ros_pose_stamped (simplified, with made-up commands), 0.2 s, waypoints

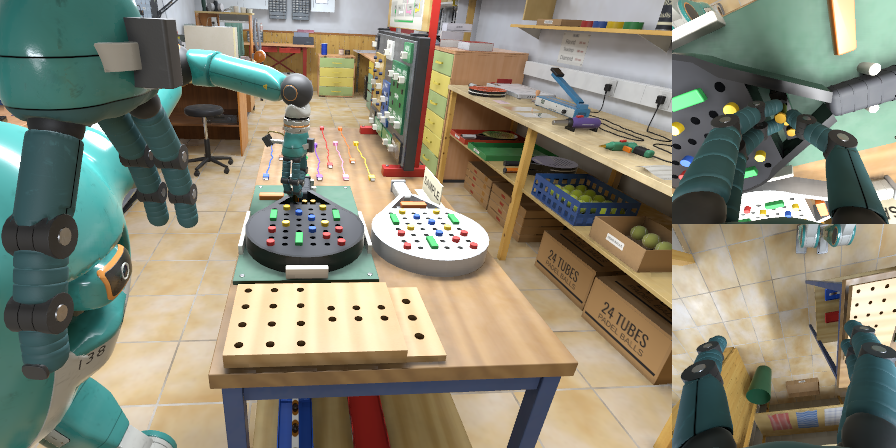R 353 -262 309, 0 0 -100, 0 100 0, 126, tips 0 -75 146, 12 74 147, -12 74 147. L 366 475 61, 0 1 -100, 26 97 1, 1, tips 0 10 145, 12 -9 146, -12 -7 146. Base. Camera 485 -477 445, -2 90 -44, 100 4 4
right_pose: {position: {x: 0.3529, y: -0.2619, z: 0.3092}, orientation: {x: 0.000, y: 1.000, z: 0.000, w: 0.000}}
right_gripper: {position: 0.1261}
right_thumb: {thumb_x: 0.0000, thumb_y: -0.0749, thumb_z: 0.1456}
right_index: {index_x: 0.0115, index_y: 0.0736, index_z: 0.1467}
right_middle: {middle_x: -0.0115, middle_y: 0.0736, middle_z: 0.1467}
left_pose: {position: {x: 0.3658, y: 0.4754, z: 0.0614}, orientation: {x: -0.131, y: -0.991, z: -0.004, w: 0.001}}
left_gripper: {position: 0.0011}
left_thumb: {thumb_x: 0.0000, thumb_y: 0.0097, thumb_z: 0.1445}
left_index: {index_x: 0.0115, index_y: -0.0095, index_z: 0.1458}
left_middle: {middle_x: -0.0115, middle_y: -0.0073, middle_z: 0.1459}
base: {forward: 0.0000, left: 0.0000, turn_left: 0.000}

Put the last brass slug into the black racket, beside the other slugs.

left_pose: {position: {x: 0.3659, y: 0.4764, z: 0.0584}, orientation: {x: -0.131, y: -0.991, z: 0.000, w: 0.001}}
left_gripper: {position: 0.0000}
left_thumb: {thumb_x: 0.0000, thumb_y: -0.0005, thumb_z: 0.1402}
left_index: {index_x: 0.0115, index_y: 0.0012, index_z: 0.1410}
left_middle: {middle_x: -0.0115, middle_y: 0.0005, middle_z: 0.1425}
